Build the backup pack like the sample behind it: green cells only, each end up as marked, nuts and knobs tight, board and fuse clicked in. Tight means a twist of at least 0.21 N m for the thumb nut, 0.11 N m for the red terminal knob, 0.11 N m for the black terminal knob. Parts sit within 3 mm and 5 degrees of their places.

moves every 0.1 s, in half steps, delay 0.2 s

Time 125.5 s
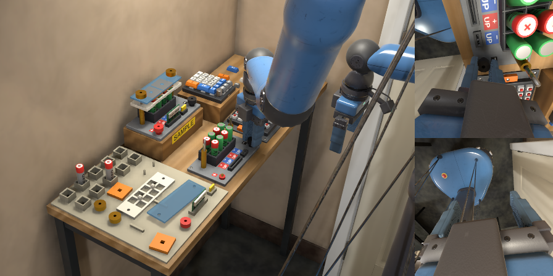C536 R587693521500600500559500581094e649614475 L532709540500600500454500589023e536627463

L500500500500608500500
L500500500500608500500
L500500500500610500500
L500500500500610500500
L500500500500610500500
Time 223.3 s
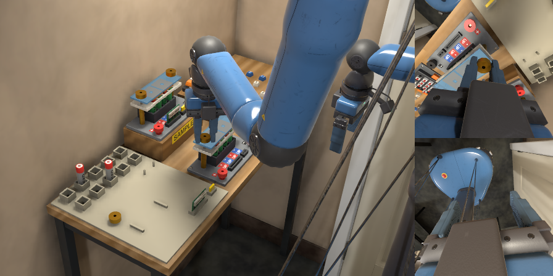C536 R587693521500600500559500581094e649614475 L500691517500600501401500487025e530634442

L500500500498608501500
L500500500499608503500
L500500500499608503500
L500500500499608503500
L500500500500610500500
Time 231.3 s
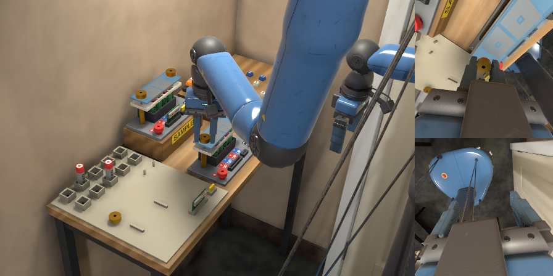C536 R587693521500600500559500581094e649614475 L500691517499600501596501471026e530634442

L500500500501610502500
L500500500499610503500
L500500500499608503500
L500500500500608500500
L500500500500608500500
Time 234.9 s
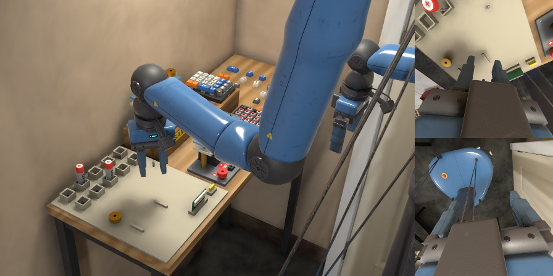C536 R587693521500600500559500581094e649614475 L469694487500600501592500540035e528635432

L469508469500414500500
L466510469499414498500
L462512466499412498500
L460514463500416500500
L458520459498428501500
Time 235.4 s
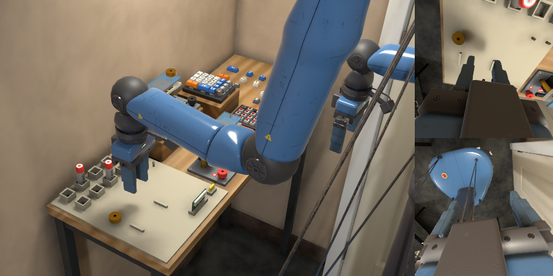C536 R587693521500600500559500581094e649614475 L461696480500600500539499592035e526635432

L458522459498444501500
L467522470500470500500
L481522483
L493512492
L499502498499500503500
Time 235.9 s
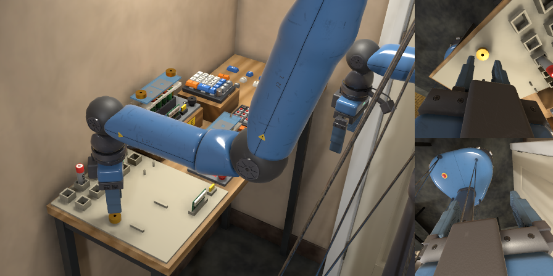C536 R587693521500600500559500581094e649614475 L451702470501600500489500599035e521634432

hold
L501500502500500500500
L500500500
L500500500
L503508501
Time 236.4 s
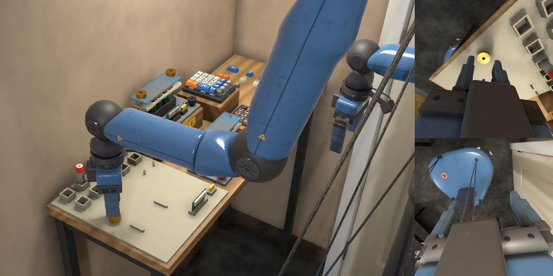C536 R587693521500600500559500581094e649614475 L451703470500600500489500599035e521634432

L503518501
L503526501
L501530502500502500500
L500528500
L500520500
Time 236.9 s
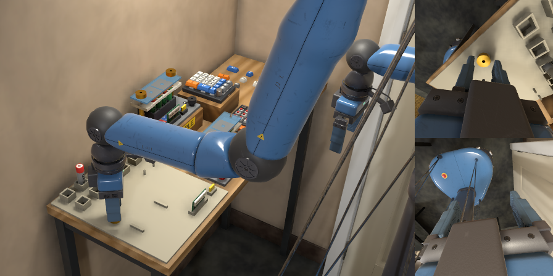C536 R587693521500600500559500581094e649614475 L451708470500600500489500599035e520634433

L502512499
L502504499
hold
L500498500500500500487
hold
hold
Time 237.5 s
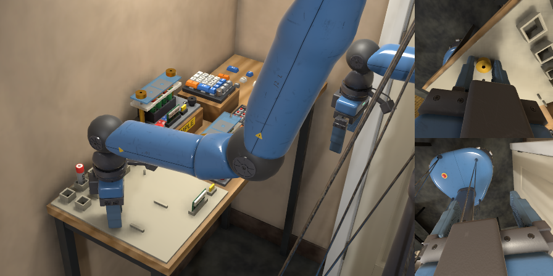C536 R587693521500600500559500581094e649614475 L451711470500600500490500599035e520634433

hold
hold
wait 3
L500488500
L502474503500498500500
L512458514500494500500
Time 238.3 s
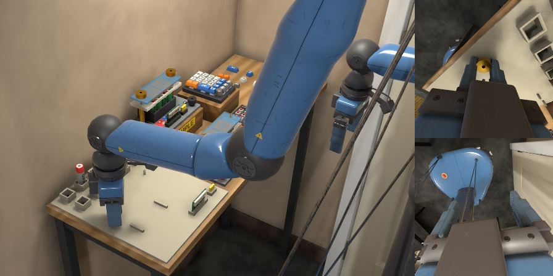C536 R587693521500600500559500581094e649614475 L451711470500600500490500599027e519634433

L526446529500488500500
L543448547500482500500
L556458562500478500500
L563466570502476499500
L565470574501474497500
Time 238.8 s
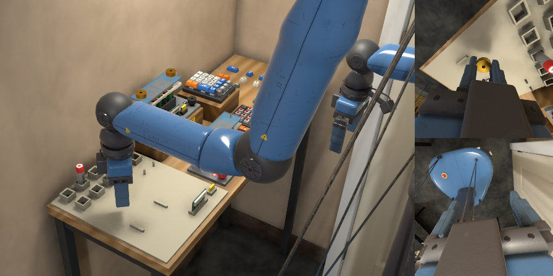C536 R587693521500600500559500581094e649614475 L458699478500600500479500598027e525635433

L565472574501470497500
L565474574502468499500
L565474574500468500500
L565472574500466500500
L565472574502466499500
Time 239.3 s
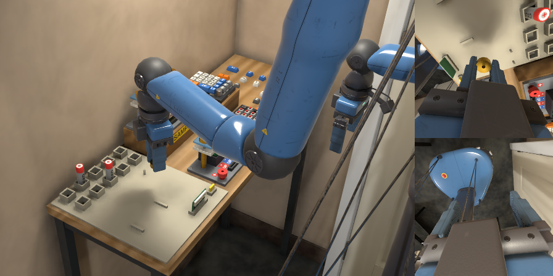C536 R587693521500600500559500581094e649614475 L476691498500600500453500588027e527635437

L565474574502466499500
L563472575502468499500
L564472572502470499500
L564472572499470498500
L564472572499472498500
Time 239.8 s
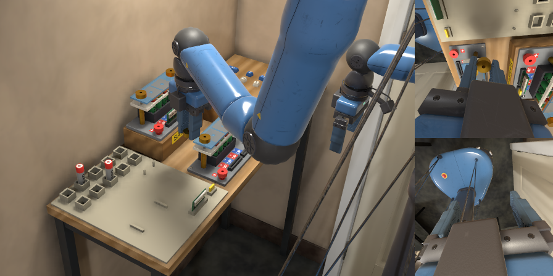C536 R587693521500600500559500581094e649614475 L494683519500600501428499569027e527633447

L565474574502476499500
L564480572502480499500
L557492564500486500500
L547506554500490500500
L529518534
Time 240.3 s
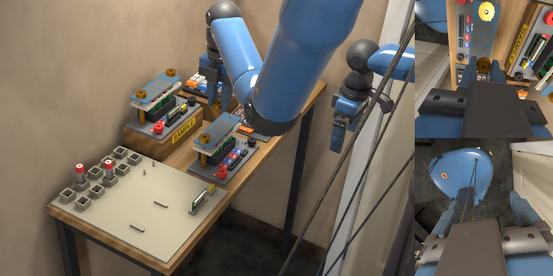C536 R587693521500600500559500581094e649614475 L512677539500600500414500551027e530627462

L512522514
L504514502
hold
hold
hold
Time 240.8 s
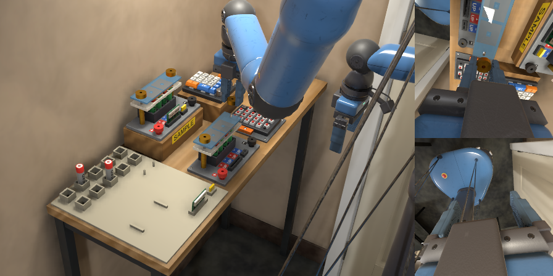C536 R587693521500600500559500581094e649614475 L518681545500600500412500548027e531625466

L500506500
L500516500
L500526500
L500530500
L500526500
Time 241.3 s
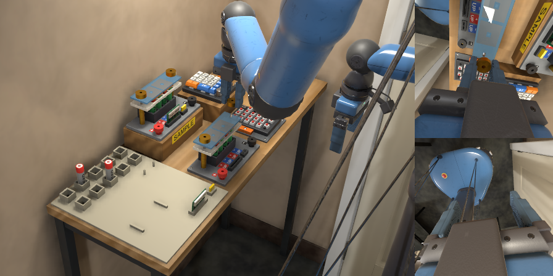C536 R587693521500600500559500581094e649614475 L518684545500600500412500548027e531625466

L500518500
L500512500
L500508500
L500504500
hold
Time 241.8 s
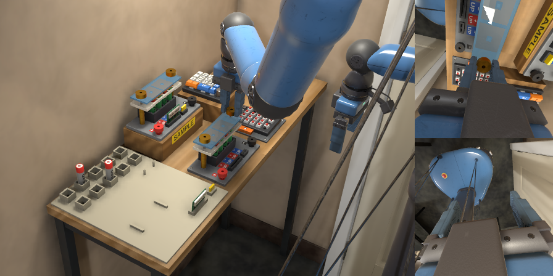C536 R587693521500600500559500581094e649614475 L518690545500600500412500548027e531625466

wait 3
L499500498
hold
hold
L499500498501546502500
L499500498501592502500
L499500498500608500500
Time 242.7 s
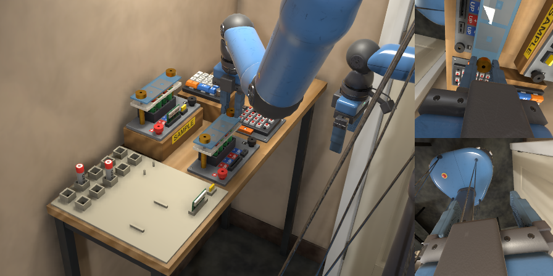C536 R587693521500600500559500581094e649614475 L518690545500600500415500552027e531625466

L499500498500610500500
L499500498501608502500
L499500498501608502500
L499500498501608502500
L499500498500608500500
